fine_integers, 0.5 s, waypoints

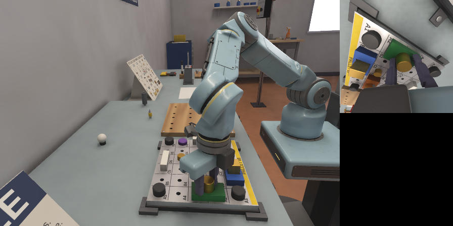R 453 446 39, 1 0 -100, 70 71 1, 33. Base. Camera 489 820 359, 13 -92 -38, -99 -12 -5
45345,44645,3863,11873,29024,82,3299,0,0,0

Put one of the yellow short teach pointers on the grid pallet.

45203,44467,5336,11870,29022,98,3286,-1,-8,0
